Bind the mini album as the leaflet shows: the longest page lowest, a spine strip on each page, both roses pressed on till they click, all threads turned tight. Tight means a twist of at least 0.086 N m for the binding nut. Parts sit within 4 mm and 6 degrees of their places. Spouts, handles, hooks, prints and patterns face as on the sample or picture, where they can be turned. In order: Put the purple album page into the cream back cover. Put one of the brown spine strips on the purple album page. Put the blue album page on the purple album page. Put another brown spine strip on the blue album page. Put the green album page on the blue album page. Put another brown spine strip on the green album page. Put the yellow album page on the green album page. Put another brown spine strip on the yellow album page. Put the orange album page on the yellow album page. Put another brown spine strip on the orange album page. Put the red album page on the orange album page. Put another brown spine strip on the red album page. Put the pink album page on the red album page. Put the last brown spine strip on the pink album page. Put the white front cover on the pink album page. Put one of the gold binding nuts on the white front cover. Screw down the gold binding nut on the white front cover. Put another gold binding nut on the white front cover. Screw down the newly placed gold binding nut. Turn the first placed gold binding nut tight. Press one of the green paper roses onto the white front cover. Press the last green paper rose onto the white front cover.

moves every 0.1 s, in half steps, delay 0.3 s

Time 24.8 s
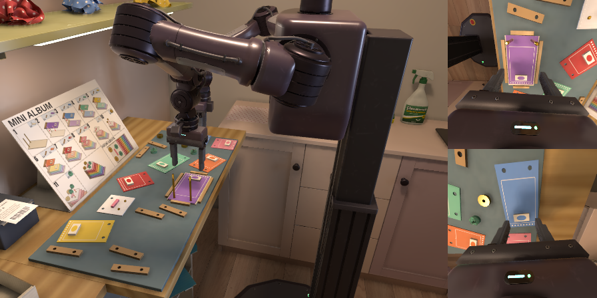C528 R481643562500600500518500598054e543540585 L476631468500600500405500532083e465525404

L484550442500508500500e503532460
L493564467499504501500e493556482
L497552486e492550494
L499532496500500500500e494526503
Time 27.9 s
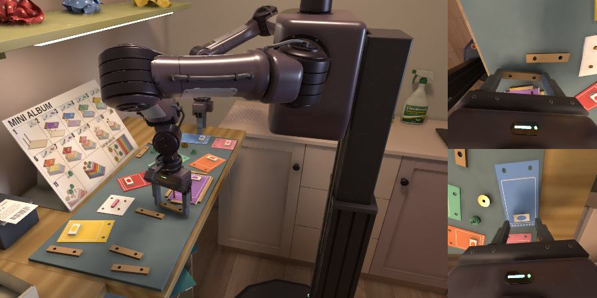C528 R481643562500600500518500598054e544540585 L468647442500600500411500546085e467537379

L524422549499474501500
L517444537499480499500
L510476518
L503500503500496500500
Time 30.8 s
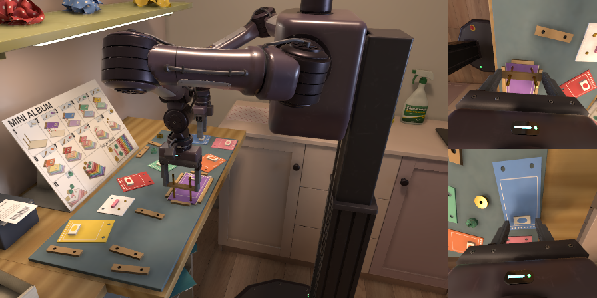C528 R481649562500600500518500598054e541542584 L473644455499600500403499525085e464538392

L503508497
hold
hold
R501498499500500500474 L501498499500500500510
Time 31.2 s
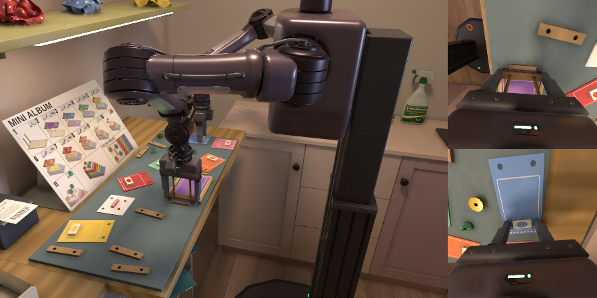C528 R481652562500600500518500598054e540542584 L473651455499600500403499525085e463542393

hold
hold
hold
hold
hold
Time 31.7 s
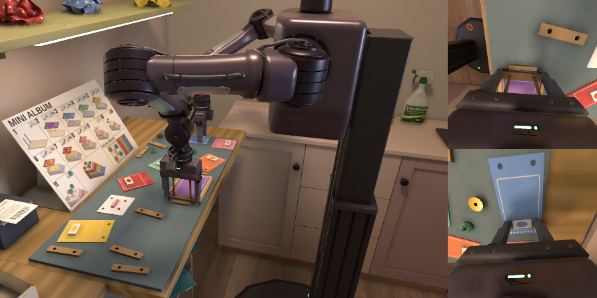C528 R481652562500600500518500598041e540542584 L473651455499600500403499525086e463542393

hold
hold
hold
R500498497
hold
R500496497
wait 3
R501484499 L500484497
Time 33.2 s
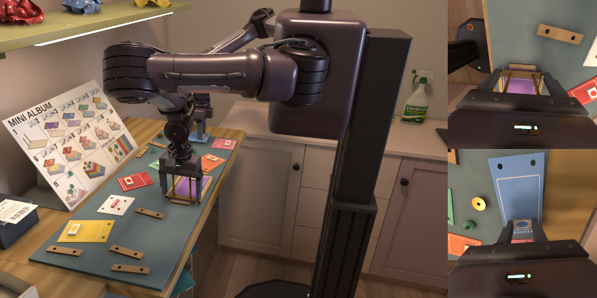C528 R481647561500600500517500599039e542540585 L473646455499600500403499525095e464538391

R500444390500442500500e448470479 L490460490
R500470378501430499500e425468467 L477482480
R499488371500426500500 L455496460
R500496370499424499500 L435500443501498499500
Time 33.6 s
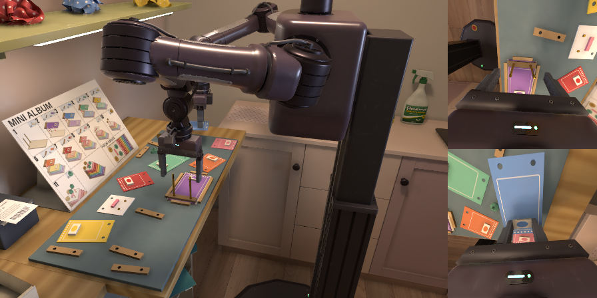C528 R481629546499600500490500600039e538534583 L473630454499600500403499525095e466530387

R501498371499424499500 L419500431
R501498374500426500500 L411502422500498500500e520498449
R501500377499430501500 L407508418499496501500e517500460
R501500385497438500500 L405514419499496501500e513504470
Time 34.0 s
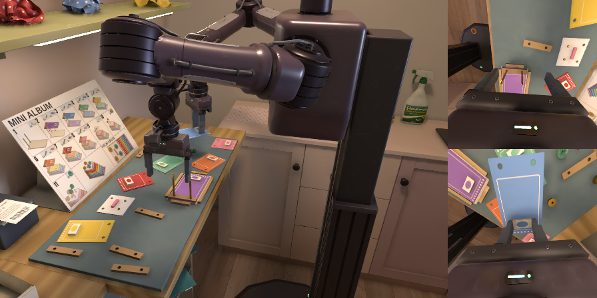C528 R481626518500600501437500578039e518530571 L461629445500600500403500524100e469529376

R501498408500452500500 L407522421500496500500e507512482
R501498434500466500500 L405530422500496500500e500514494
R503502463499482501500 L405536422499496501500e494522503
R503506489499492501500 L407536424500496503500e489538511
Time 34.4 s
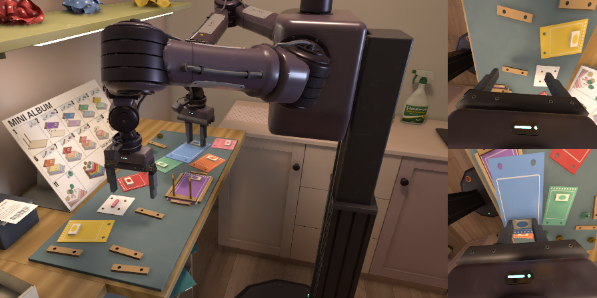C528 R481626492500600500407500537039e502529554 L440631427500600500402500521100e472530368

R503508500 L418532432e487538516
R501508501 L431524442499498501500
L450516459499498501500
L470508476
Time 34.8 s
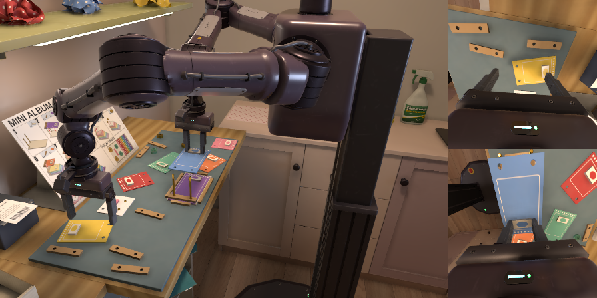C528 R481627485500600501403499525039e499529550 L418640409500600501402500518100e471536369

R504498501 L489502492
hold
hold
hold
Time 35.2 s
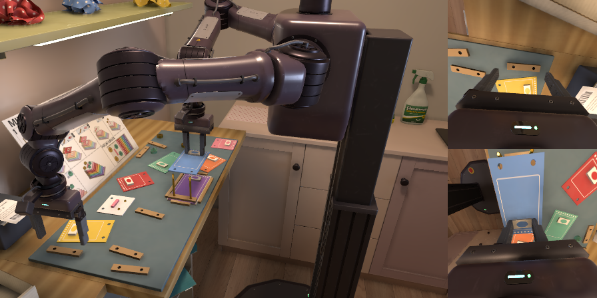C528 R481628485500600500403500525039e499530549 L408643401500600500402500518100e469539373

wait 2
R503500503
R503500506 L504498504
hold
L504496504
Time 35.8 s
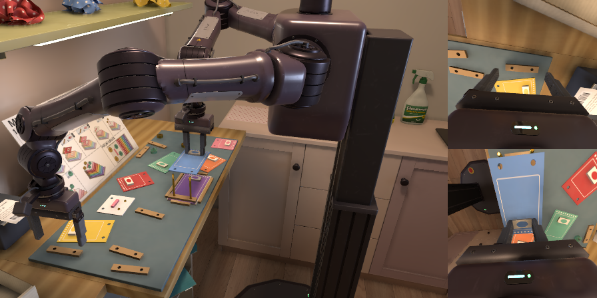C528 R481628485500600500403500525039e499530549 L408643401500600500402500518100e469539373

hold
hold
R500500492
R497500483
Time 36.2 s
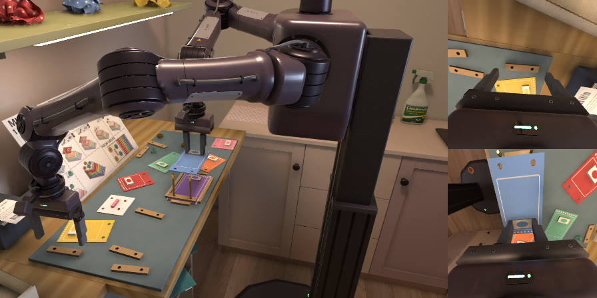C528 R481629485500600500403500525039e499530550 L408643401500600500402500518100e469539373

R497498480
R499498482
R500504489
R503510497
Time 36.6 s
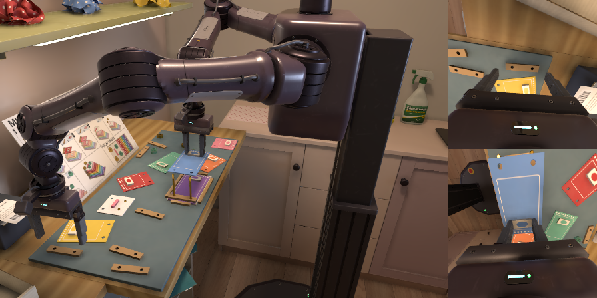C528 R480629483500600501403500525039e498530547 L408643401500600500402500518100e469539373

R503520503
R503524503
R503518500
R503510500
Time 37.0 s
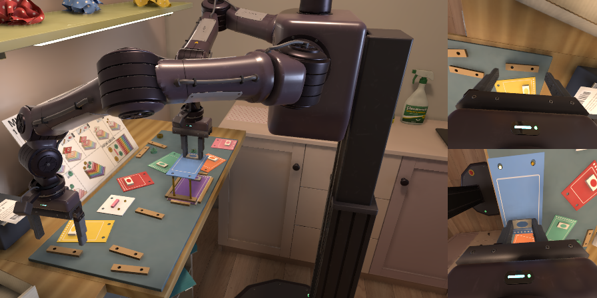C528 R480630481500600501403500525039e497531545 L408643401500600500402500518100e469539373

hold
hold
hold
R501506501 L504504501
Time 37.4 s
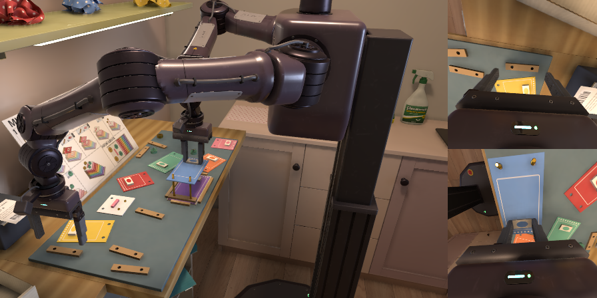C528 R480634481500600501403500525039e496533545 L408643401500600500402500518100e469539373

R501518501 L503512500
R501534501 L503524500
R503546503 L504532501
R503548503 L503532500
R501542501 L503526500
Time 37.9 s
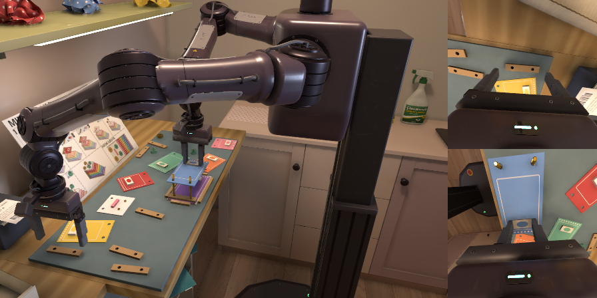C528 R480637481500600500403500525039e495536544 L408645401500600500402500518100e469541373

R503528500 L504514501
R504514501 L504504501
hold
hold
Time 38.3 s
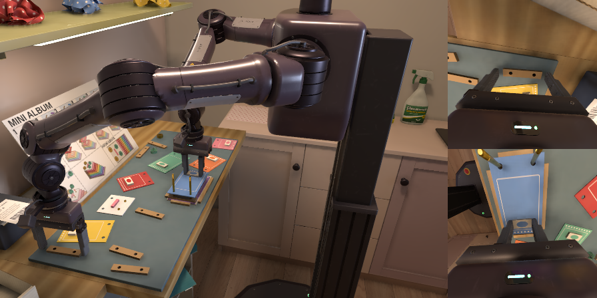C528 R479647481500600500403500525039e494542543 L408652401500600500402500518100e468544375

hold
R501498501500498500510 L501498501500498500474
hold
hold
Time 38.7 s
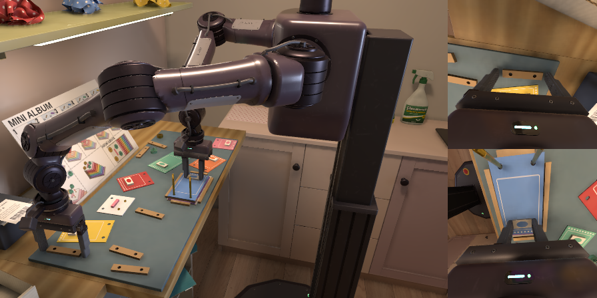C528 R480648481500600500403500525039e494542543 L408653401500600500402500518100e468544375

hold
hold
hold
hold
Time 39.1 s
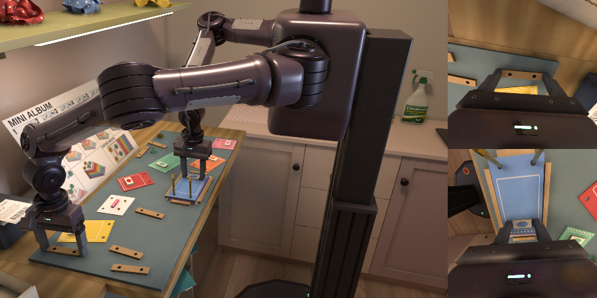C528 R480648481500600500403500524049e494542543 L408653401500600500401500517086e468545375

hold
R503486500500502500500 L504482501
R501474501500506500505 L506464503
R499474504500520500500e503484506 L513438510
R496482507500540500500 L527416518500502500500
R492488511500566500500 L550404538
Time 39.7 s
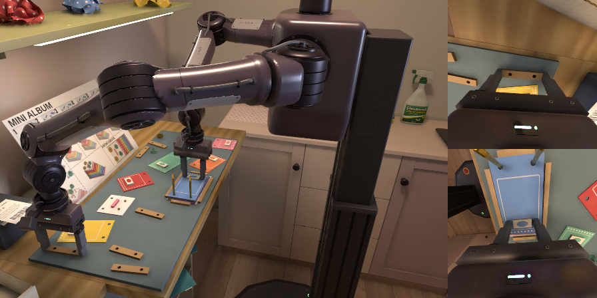C528 R480647481500600500403500525049e495541543 L408651401500600500401500517085e468544374

R487496516500588500500 L571404557
R482500521499598501500 L585420571499502499500
R476500527500602500500 L593442579499504499500
R470500530500604500500 L599468582e499486507
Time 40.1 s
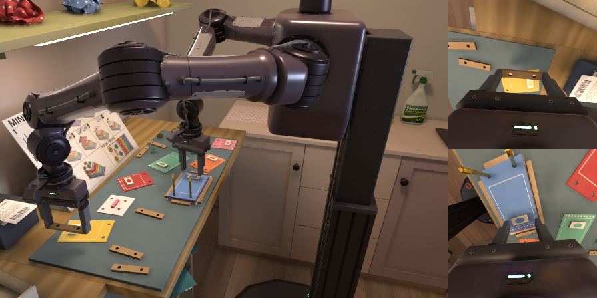C528 R478643482500600501415500553054e496540545 L414635406499600500402499518085e472535368

R466498531501604501500 L600488583501504499500e493478521
R460498534501604501500 L600498583501504499500e486478537
R459500538500604500500e508508511 L599500582501504499500e482490541
R459500538500604500500e503492506 L600500583e477498548
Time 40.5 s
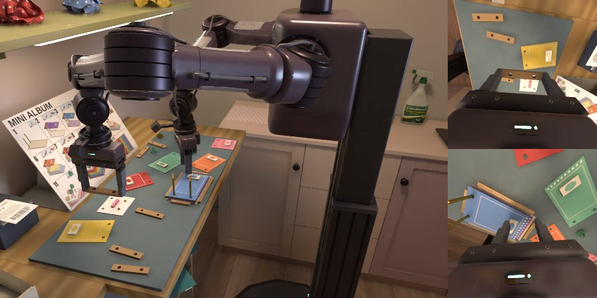C528 R471643488500600500487500599054e499547551 L436621424499600500402499520085e474528366

R459498538501604501500e501496501 L598500581500504500500
R462498535500604503500e504512507 L591500574
R466500534499604501500e503506503 L579500565501502499500e484488566
R470498530500604500500e499500499 L559500545e492478557
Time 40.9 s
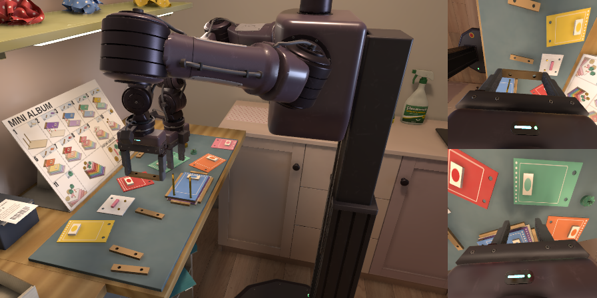C528 R463643495501600500554500584054e500547552 L455621440499600500402499522085e471526373

R472494523501604501500e499506496 L535498530e493488538
R480500517500600500500e499510496 L518506510
R483498514500594500500e499500496 L504508501
R489500508500574500500e499504496 L501510499
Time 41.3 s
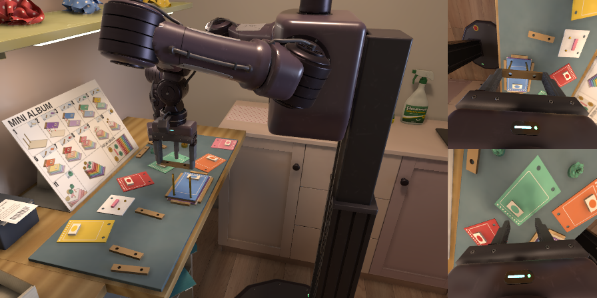C528 R454643503500600500598500520054e500547554 L471621455499600500403499524085e467523387

R494500506500550500500e494506494
R499498504501526501500 L503500500
hold
hold
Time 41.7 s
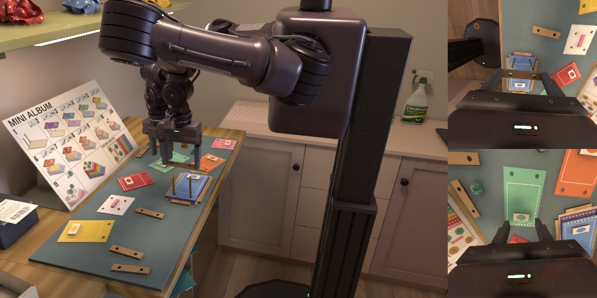C528 R450643506500600500586500449054e501549554 L473624456500600501403500524085e466524389

L501500499
R501500499
hold
hold
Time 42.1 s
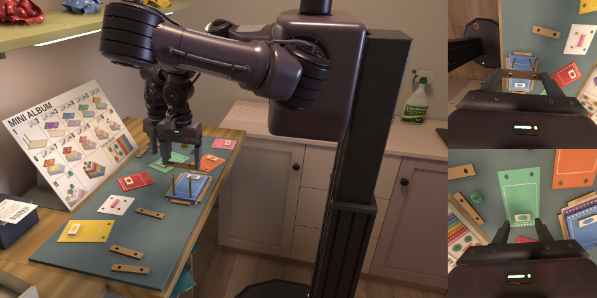C528 R450643507500600500582501443054e501549554 L473623456500600501403499524085e467524389

hold
R504498499
L503500497
hold
R501498499
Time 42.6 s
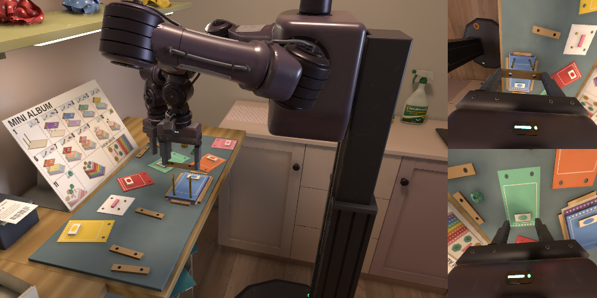C528 R450643506500600500582501443054e500549554 L473624456500600501403499524085e467524389

hold
hold
L501504499
L501512499
L503524500
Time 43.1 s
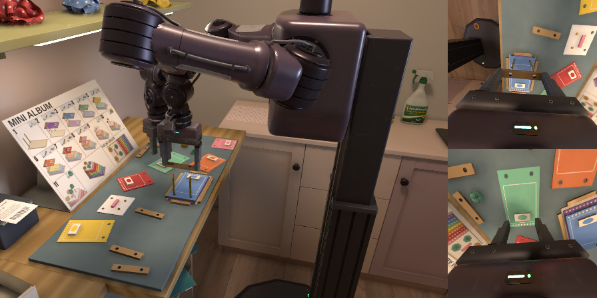C528 R450643506500600500582501443054e500549553 L473624456500600501403499524085e467524389

L501534501
L503536500
L501534499
L501524499
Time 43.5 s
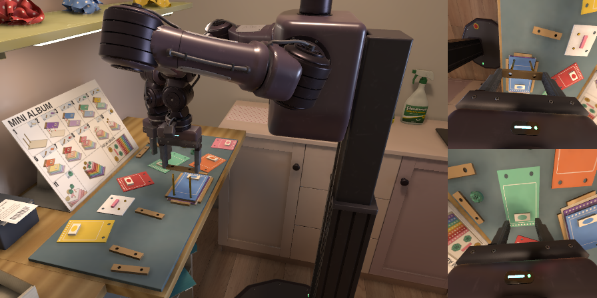C528 R450643506500600500582501443054e500549553 L473627456500600501403499524085e466526389

L501512499
L503504500
hold
hold
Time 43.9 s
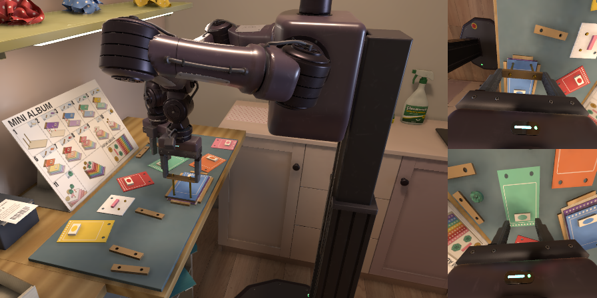C528 R450643506500600500582501443054e500549553 L473634456500600501403500524085e465531391

hold
R503504500500502500500 L501506499
R504512501 L501518499500502500500e497504508
R503524500 L501534499
R503532500 L503546500
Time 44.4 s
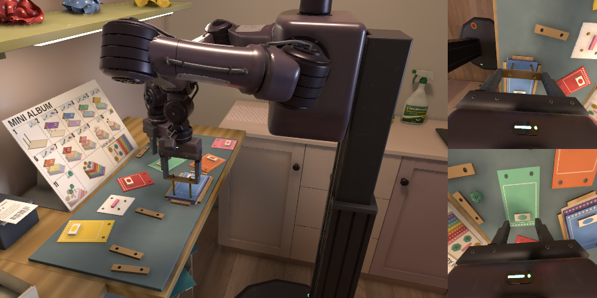C528 R450643506500600500582501443054e500549553 L473635456500600501403499524085e465532391

R503530500 L501548499
R500524500 L501540499
R503514500 L503524500
R503504500 L503510500
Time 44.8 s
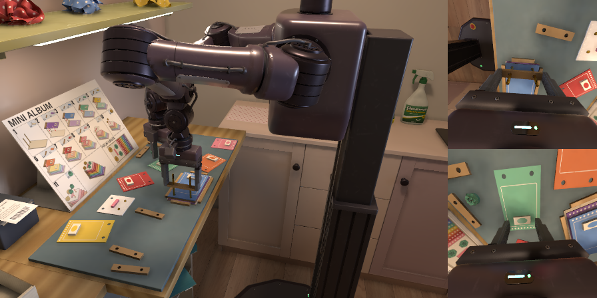C528 R450648506500600500582500443054e500551553 L473642456500600500403500525085e464535393

hold
hold
R503498500500500500474 L503498500500500500510
hold
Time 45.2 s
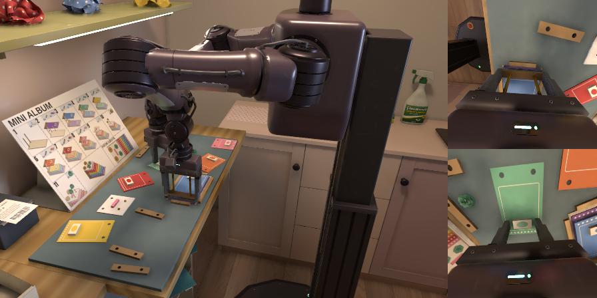C528 R450652506500600501582501443054e500553552 L473648456500600501403500525085e463539394

hold
hold
hold
hold
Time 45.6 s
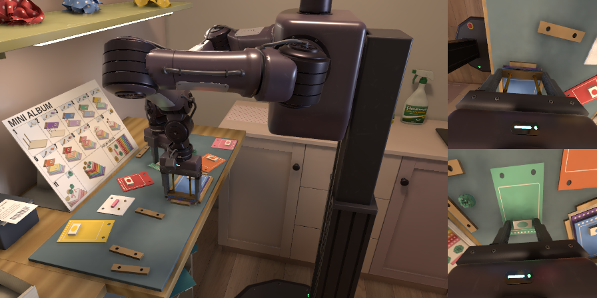C528 R450652507500600500582500443040e500553552 L473648456500600501403500525090e463539394

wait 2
R501484499 L501484499
R501466499500496500500 L501466499
R501438499500480500500 L503440500
R504416499500458500500e497430503 L503422500e508452489
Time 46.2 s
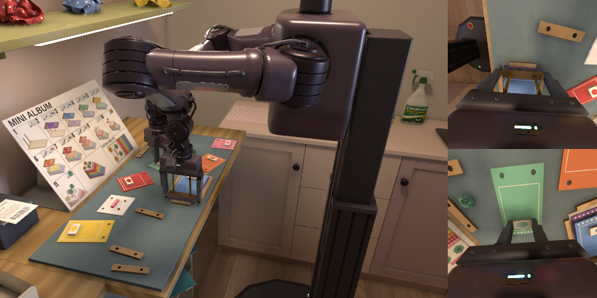C528 R450652507500600500582500443039e500553552 L473648456500600501403500525095e463539394

R504410499500434500500e496402493 L501428499
R503418500501414499500e500414492 L499446496499496501460
R503442500501402499500e501444490 L483470489500484500460
R501470501500396500500e500462489 L463490480500470500460
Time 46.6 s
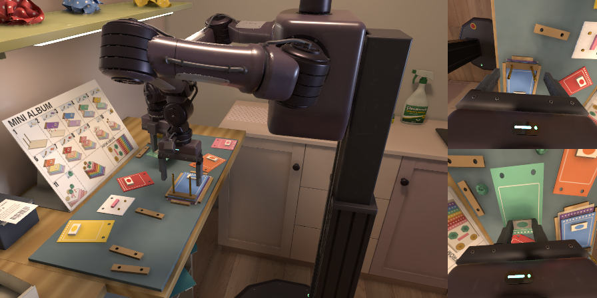C528 R450637506499600500593501463039e500544554 L473634456500600501403499525095e464531391

R500488500500396500500e497472486 L436498467499450499461
R501494499500396500500e496476484 L414500453500430500500
R501498499500396500500 L401508443500418500500
R503498497500396500500 L397514439500414500500
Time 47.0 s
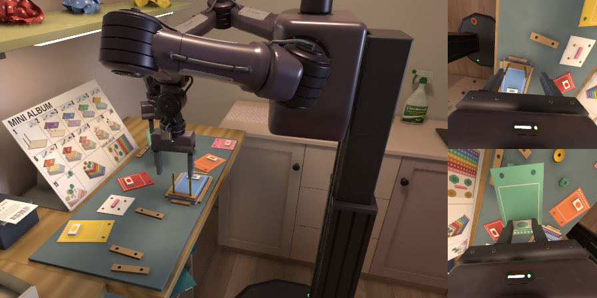C528 R450626507500600500593500537039e501529553 L467629453499600500400499508071e466527387

R508498494500396500500 L393522441500412500500
R514498489500396500500e499474482 L393528441500412500500e497528492
R531500472500396500500e497470477 L393534441500412500500e494530506
R551498452500396500500e497470475 L394538442500412503500e490536518
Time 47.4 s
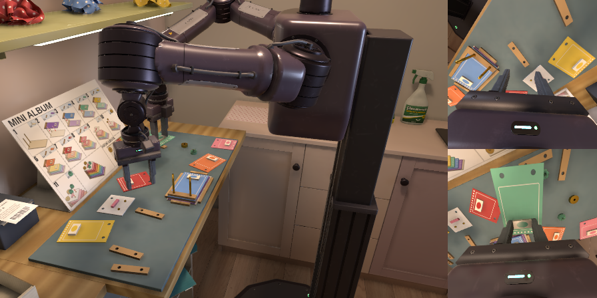C528 R450626506500600500538500592039e501524550 L444631440500600500415500447054e468531377

R569498434500396500500e496472470 L402534448499420501500e487536530
R583498419499396499500e493474465 L414526453499430501500e487536538
R586498419499400499500e492476458 L436518467500448503500e487528535
R578500428499406501500e492478455 L460510480500466503500
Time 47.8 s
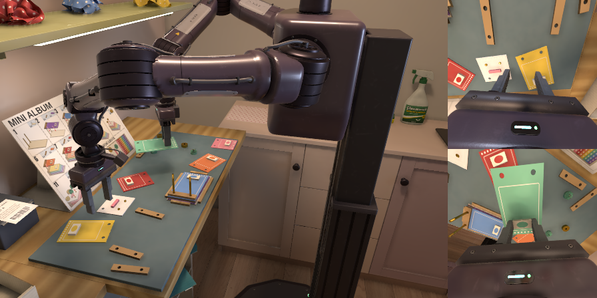C528 R460626496500600501451499587039e501516544 L417640425501600500474500403054e467540379

R559500446499428501500 L483502492499484501500
R541500465499452499500 L499500501500496500500
R521504484499474499500
R507508496
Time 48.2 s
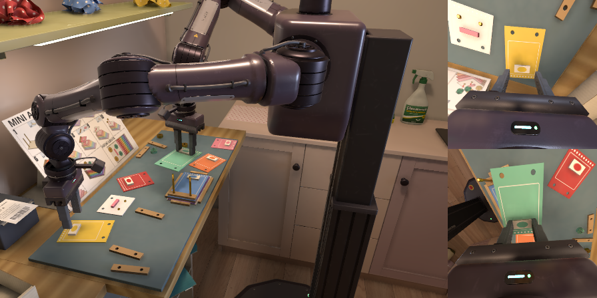C528 R477626480499600500407499536039e499510535 L407643419500600500503500400054e465544383

R503508500
R501504501500500500500
hold
R504500501
